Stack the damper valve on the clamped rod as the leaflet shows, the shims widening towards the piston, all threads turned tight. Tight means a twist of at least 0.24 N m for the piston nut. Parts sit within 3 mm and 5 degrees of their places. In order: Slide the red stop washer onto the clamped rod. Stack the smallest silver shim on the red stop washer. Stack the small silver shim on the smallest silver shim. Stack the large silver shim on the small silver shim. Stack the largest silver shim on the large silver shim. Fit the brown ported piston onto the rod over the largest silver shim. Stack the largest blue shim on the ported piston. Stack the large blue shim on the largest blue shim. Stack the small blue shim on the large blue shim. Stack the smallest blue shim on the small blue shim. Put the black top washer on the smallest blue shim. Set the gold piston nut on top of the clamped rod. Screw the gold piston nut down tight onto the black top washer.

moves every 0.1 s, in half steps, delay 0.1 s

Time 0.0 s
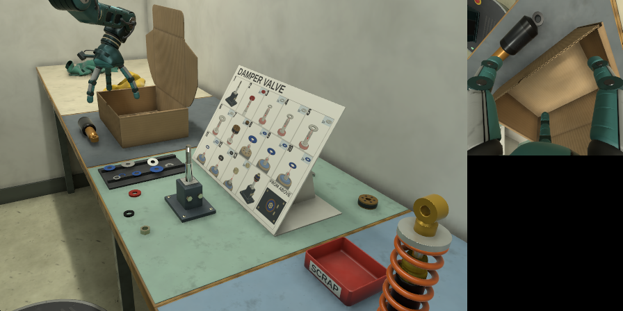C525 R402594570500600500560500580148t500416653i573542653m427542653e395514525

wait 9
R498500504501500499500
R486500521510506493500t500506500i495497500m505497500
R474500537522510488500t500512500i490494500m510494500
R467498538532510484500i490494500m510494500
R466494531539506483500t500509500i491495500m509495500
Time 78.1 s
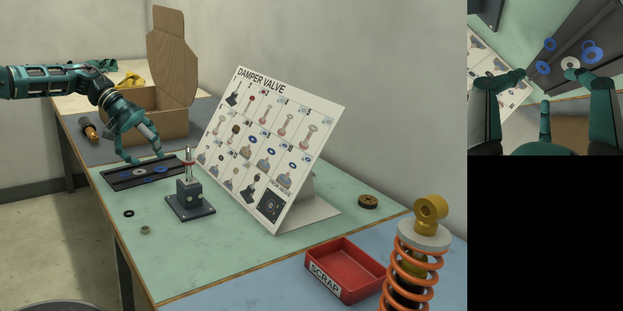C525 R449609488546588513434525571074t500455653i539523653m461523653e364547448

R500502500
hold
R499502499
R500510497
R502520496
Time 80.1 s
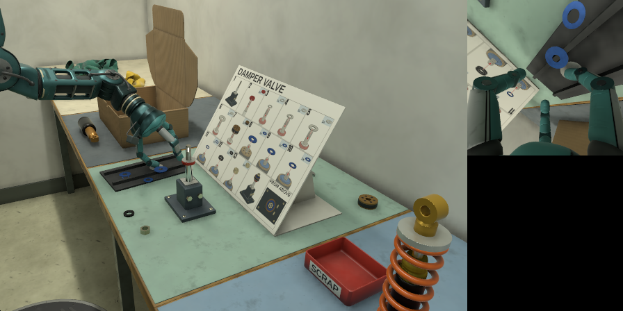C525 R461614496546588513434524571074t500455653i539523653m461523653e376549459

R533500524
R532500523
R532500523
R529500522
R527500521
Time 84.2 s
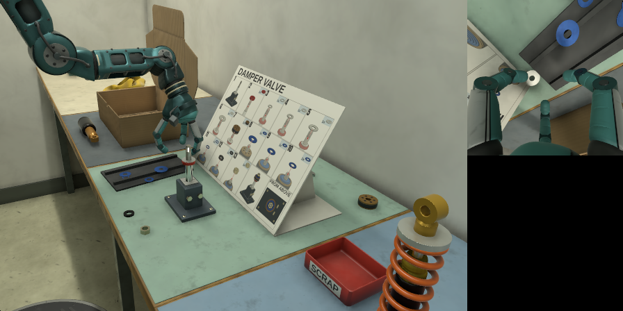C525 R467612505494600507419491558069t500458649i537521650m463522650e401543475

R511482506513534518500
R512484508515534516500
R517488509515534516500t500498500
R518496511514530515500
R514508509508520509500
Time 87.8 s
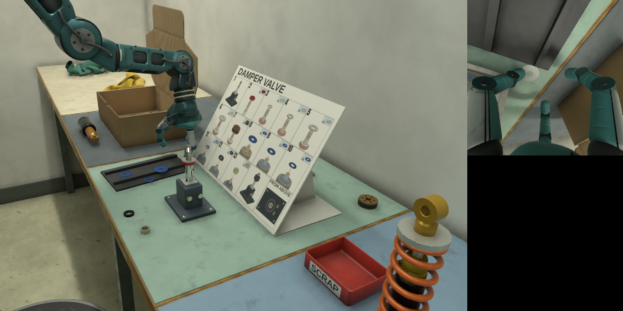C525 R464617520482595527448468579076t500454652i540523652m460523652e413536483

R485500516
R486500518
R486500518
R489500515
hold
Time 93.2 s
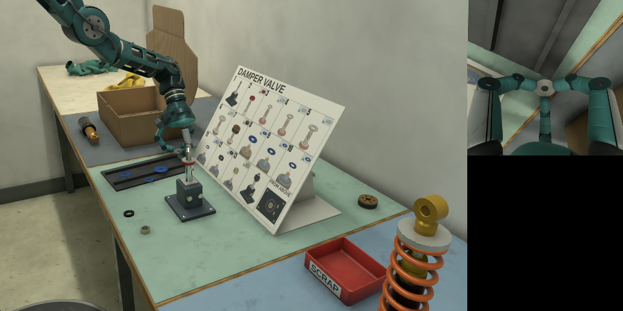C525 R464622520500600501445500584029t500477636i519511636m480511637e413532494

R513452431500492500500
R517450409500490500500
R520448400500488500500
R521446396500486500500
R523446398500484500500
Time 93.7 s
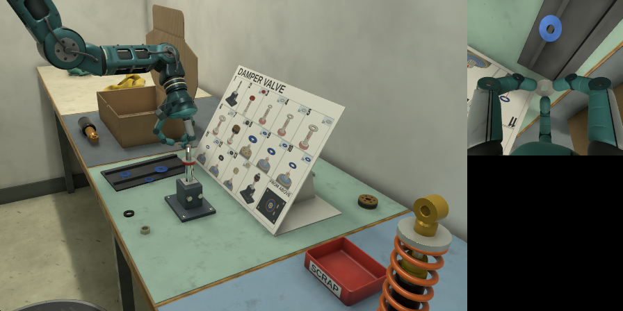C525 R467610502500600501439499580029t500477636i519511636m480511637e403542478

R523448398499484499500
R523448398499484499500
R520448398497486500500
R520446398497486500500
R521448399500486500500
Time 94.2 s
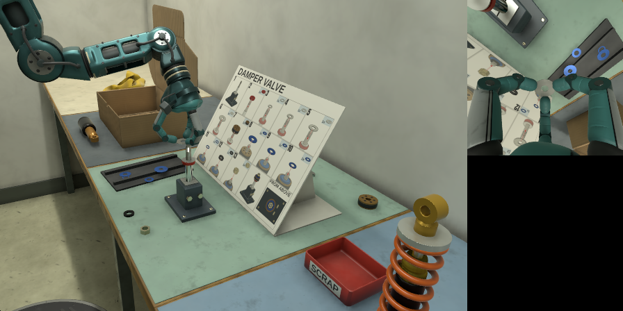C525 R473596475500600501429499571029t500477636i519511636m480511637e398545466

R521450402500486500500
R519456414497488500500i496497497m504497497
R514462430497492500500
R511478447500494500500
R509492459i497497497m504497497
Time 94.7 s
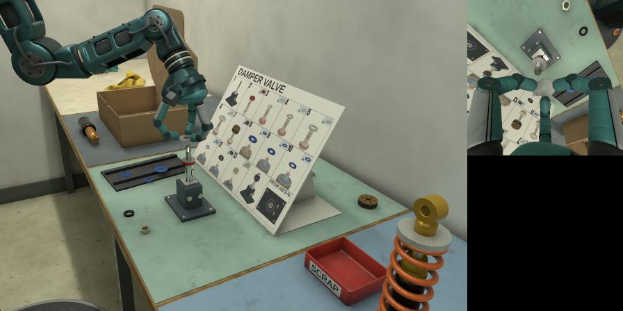C525 R478584452500600500422500563029t500477636i519511636m480511636e401545460

R505508476i497496497m504496497
R500516492i497496498m503496498
R500514500i497496498m503496498
Ri497496498m503496498
Ri497496498m503496497
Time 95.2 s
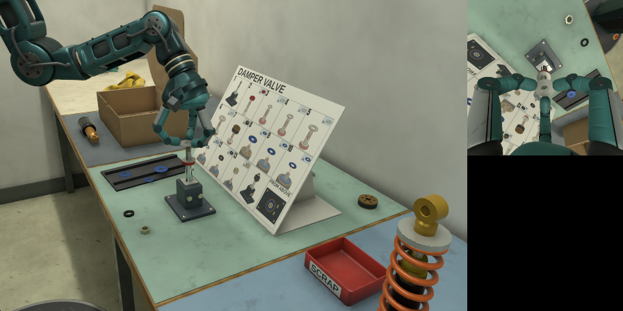C525 R479585446500600501421499561029t500477636i519511636m480511636e401545458

Ri497496498m503496497
Ri497496498m503496497
R501500501i497496498m503496498
Ri497496498m503496498
R501506501i497496498m503496498
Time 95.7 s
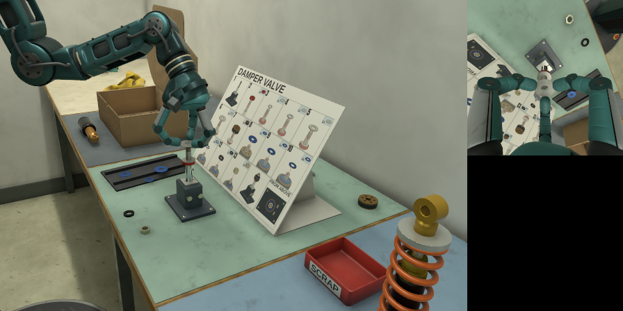C525 R479585446500600501421499561029t500477636i519511636m480511636e401545458

R501514501i497496498m503496498
R500524500i497496498m503496498
R500530500i497496498m503496498
R500532500i497496498m503496498
R499530501i497496498m503496498
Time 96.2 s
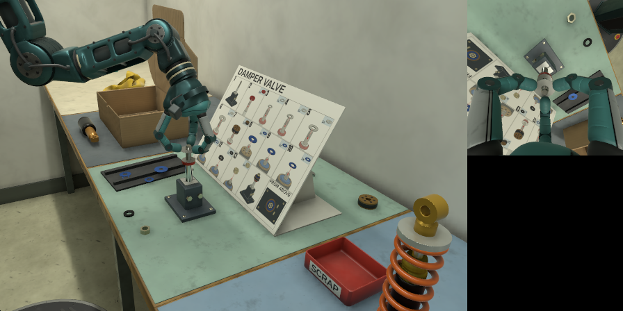C525 R479590446500600501421499561029t500477636i519511636m480511636e401545458

R500520500i497496498m503496498
R500512500t500502499i498497498m502497498
Rt500501500i499499500m501499500
Rt500499500i501500500m499500500
Rt500498500i501501500m499501500
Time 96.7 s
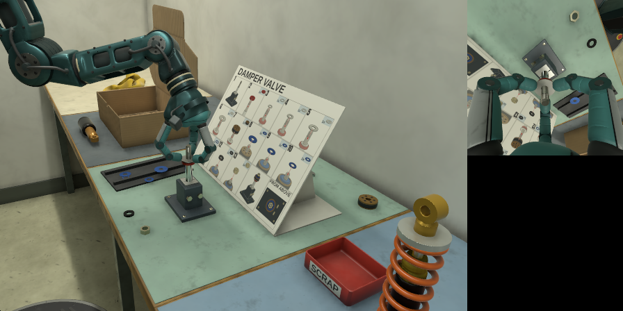C525 R479594446500600501421499561029t500477636i519511636m480511636e400545458

Rt500497500i502501500m498501500
Rt500495500i506503500m495503500
Rm495503500
Rt500497500
hold
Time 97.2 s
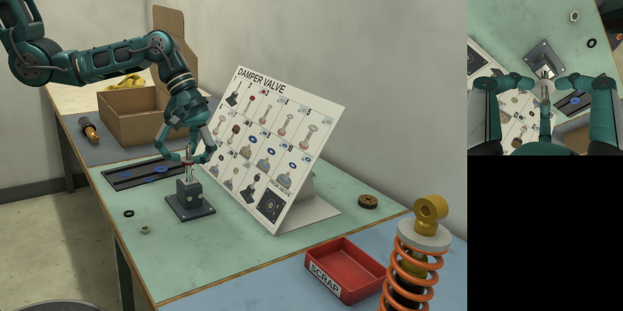C525 R479594446500600501421499561038t500472636i524514636m476514636e400545458

hold
hold
hold
R500480500t500498500i502501500m498501500
R499458501t500494505i507504507m493504507
R498430504500494500500t500493507
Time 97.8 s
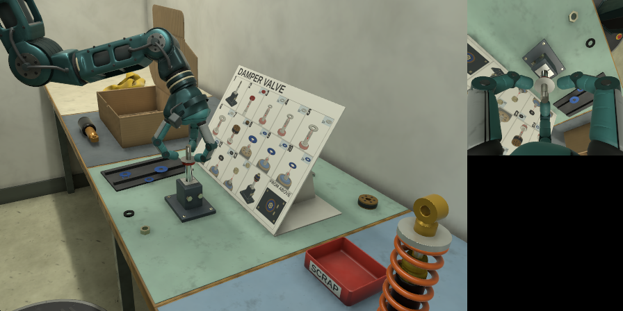C525 R479592446500600501421500562044t500470636i526515637m474515637e400545458

R494414514500488500500
R481420550499480501500
R464436588499472501500
R454452610500466500500
R451458615500464500500
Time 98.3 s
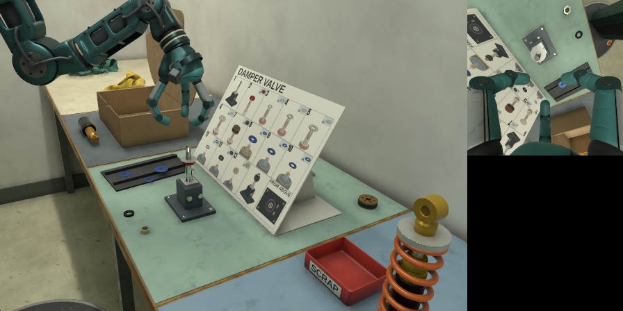C525 R474573459500600500412500548058t500464643i532519643m468519643e400545461

R451460615500462500500t500499500
R453460614501460501500
R454460610501462501500
R457462607501464501500
R460466599500470503500
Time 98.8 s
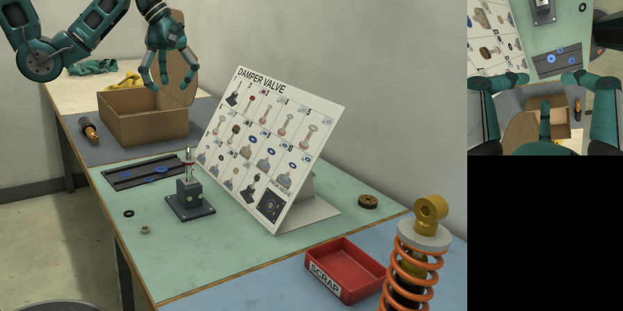C525 R462563488501600500401501516058t500463643i532519643m468519643e397546468

R465470586500476503500
R472474570501482501500
R478480556503486500500
R484486539501492501500
R489490526500496500500
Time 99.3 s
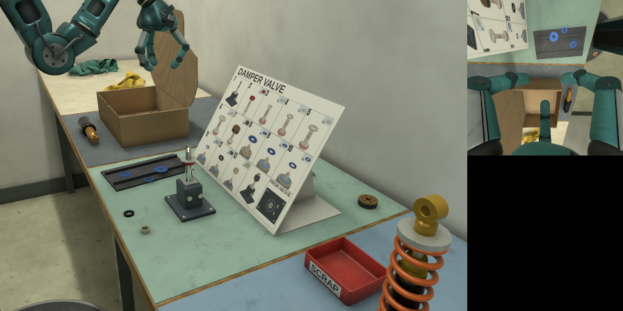C525 R454556507501600500400501498058t500463643i532519643m468519643e398544476

R494496514500498500500
R498498504
hold
hold
B499500499
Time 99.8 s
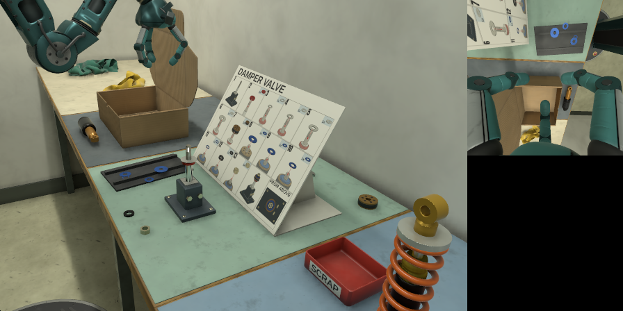C525 R453555509500600499400500496058t500463643i532519643m468519643e399543478

B495500493
B485500481
B474501466
B463502452
R495496488 B455502441
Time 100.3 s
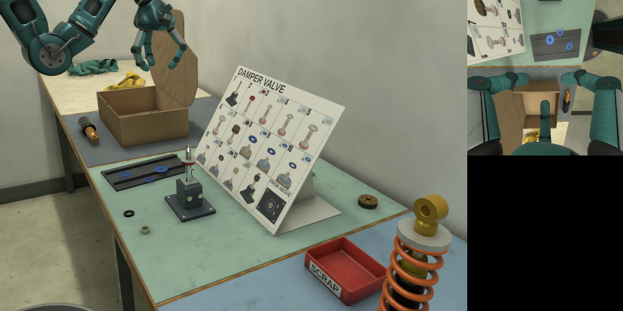C525 R453555498500600499400500503058t500463643i532519643m468519643e397543472

B448503434
B443504427
R499500501 B440504422
B440504423
B441504425
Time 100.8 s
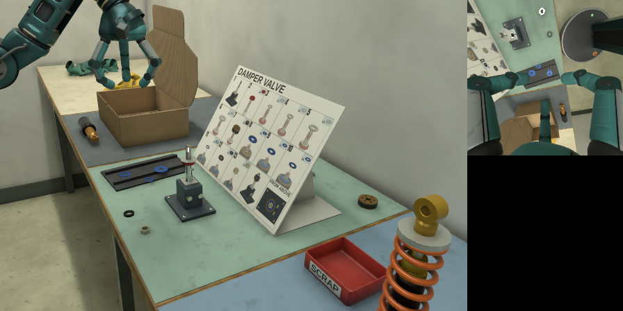C525 R444555453500600500404500528058t500463643i532519643m468519643e385543444

B444504429
B451503437
B459503447
B468502459
R505502506 B478501473
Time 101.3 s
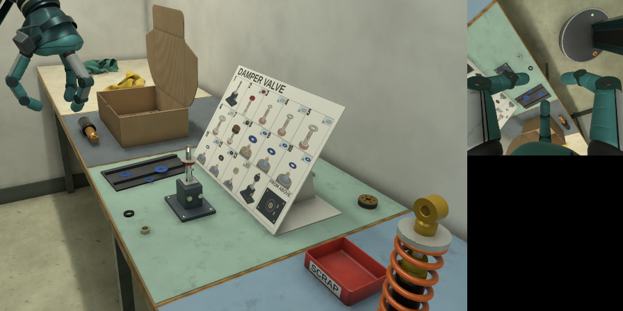C525 R426555414500600500413500550058t500463643i532519643m468519643e365543419

B489501488
R505502506 B500501493
B512501489
B523500478
R506502500 B533500466
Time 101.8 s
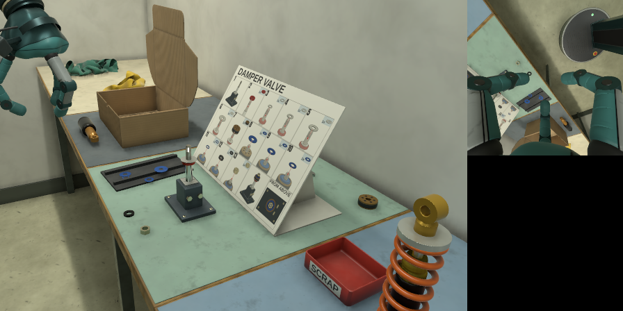C525 R424555410500600500416501554058t500463643i532519643m468519643e362543415

R507502499 B542499457
R506502497 B551498449
B558497442
B564496438
B568496435
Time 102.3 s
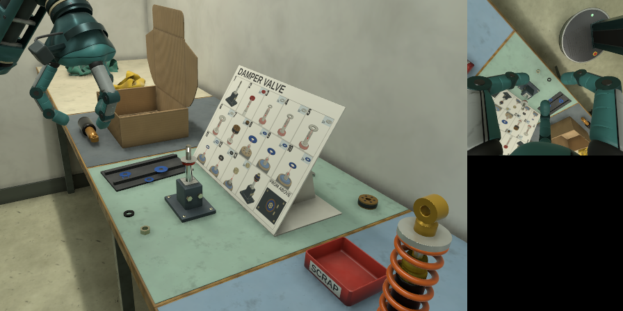C525 R448555397500600499425500566058t500463643i532519643m468519643e385543413

B570495434
B571495433
B571495434
B568496439
B563496443
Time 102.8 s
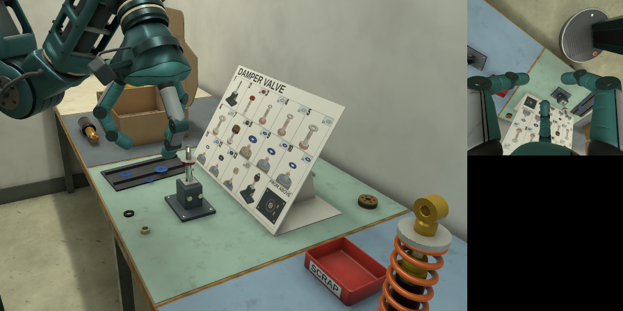C525 R479555374500600499443500582058t500463643i532519643m468519643e420543404

B557496448
B550497455
B542498465
B532498473
B521499481
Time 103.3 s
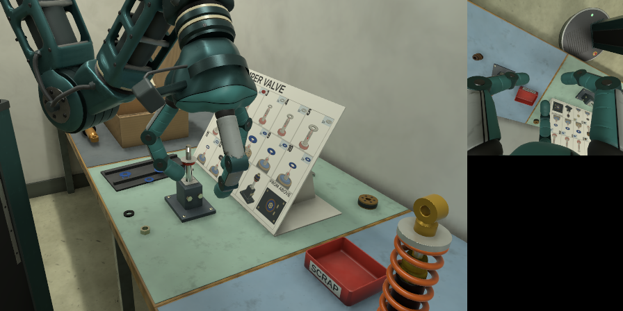C525 R497555352499600500458500591058t500463643i532519643m468519643e446543391

B511499492
R494498505
hold
R497498503
hold
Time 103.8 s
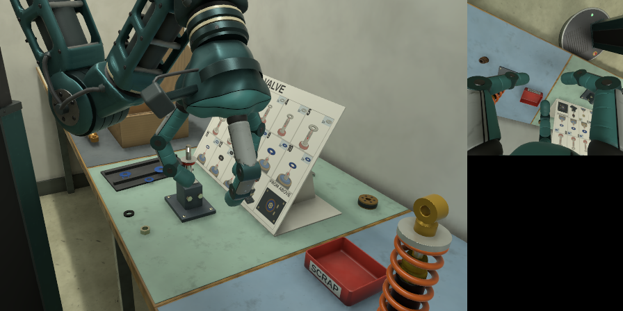C525 R499555350500600500460500592058t500463643i532519643m468519643e451543388

hold
hold
hold
hold
hold
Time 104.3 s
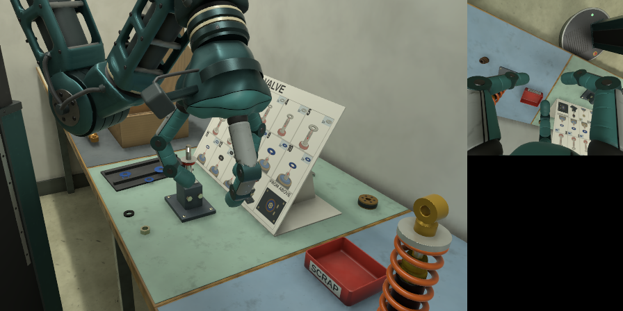C525 R499555349500600500460500592058t500463643i532519643m468519643e451543388

Rt500497502i503502502m497502502
Rt500484508i513508508m487508508
Rt500471510i524514510m476514510
Rt500462507i531518507m469518507
Rt500468502i529517502m471517502
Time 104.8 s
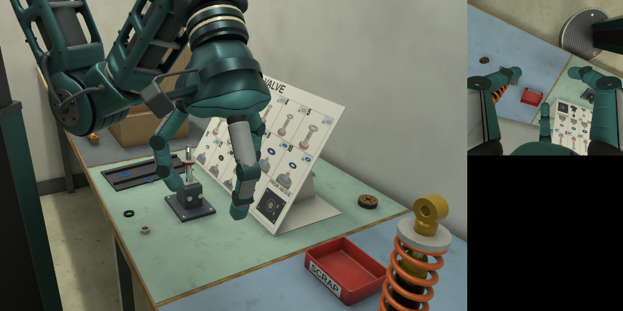C525 R499555349500600500460500592098t500442653i549528652m451528652e451543388

Rt500481499
Rt500492499
hold
hold
R492484494499502493500t500506500i497499500m503498500
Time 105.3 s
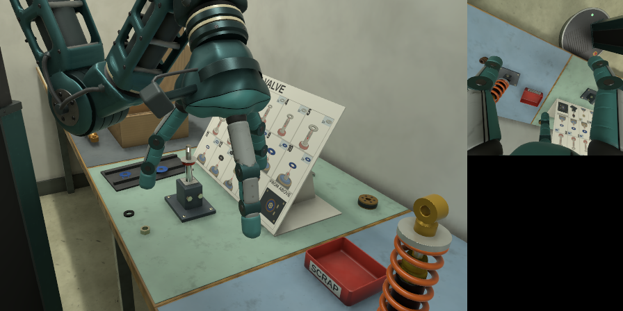C525 R499555349500600500460500592148t500415653i573542653m427542653e451543388

R484466488496506484500t500513500i492496500m508496500
R477452483495510477500i490494500m510494500
R475450482495510474500t500509499i491495499m509495499
R479458484495508480500t500505499i491495499m509495499
R486470488496506487500t500505500i490494500m509495500
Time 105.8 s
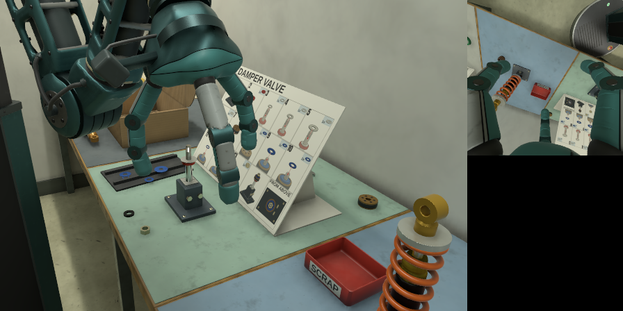C525 R495545346516599496467510594126t500429653i562536653m438536653e448544386

R495484494t500505500i489494500m510494500
Rt500506500i489494500m511494500
Rt500507500i490494500m510494500
R500500500t500508500i489494500m510494500
Rt500508500i489494500m511494500
